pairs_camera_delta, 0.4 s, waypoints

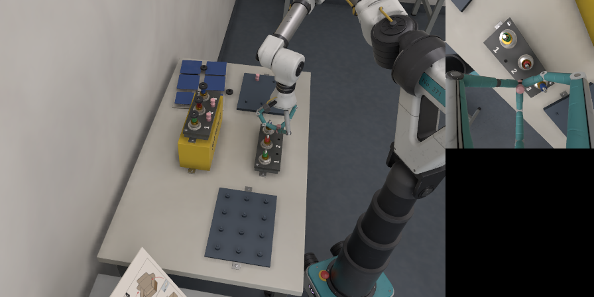R 191 -49 1390, -1 68 74, -22 -72 66, 10, tips 0 -10 167, 11 6 167, -11 6 167. Base. Camera 1063, 2 -67 -74

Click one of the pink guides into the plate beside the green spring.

position x=-4 y=+67 z=-5 rotation rx=+0.1 ry=-4.7 rz=-5.3 grip=-10 thumb thumb_x=+0 thumb_y=+2 thumb_z=-1 index index_x=-4 index_y=-1 index_z=-2 middle middle_x=+4 middle_y=-1 middle_z=-2
